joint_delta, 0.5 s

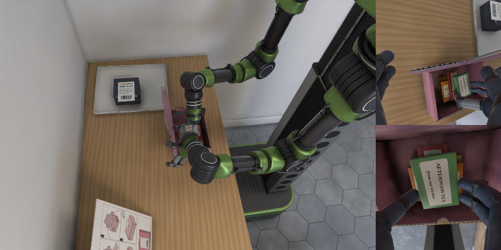R joints -21 1 107 37 -90 116, 439 -13 92, 1 1 -100, 0 -100 -1, 54, tips 0 -35 145, 12 35 147, -12 36 147. L joints 9 3 111 70 -98 84, 536 121 204, 40 -44 -80, -21 -90 39, 121, tips 0 70 145, 12 -68 146, -12 -68 146. Torso joints 721. Base. Camera 589 595 1123, -11 -52 -85, -99 14 4

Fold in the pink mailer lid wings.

R730498583686390318554t500470501i500529500m500529500 L481518483490491527499t500500500i500500500m500500500
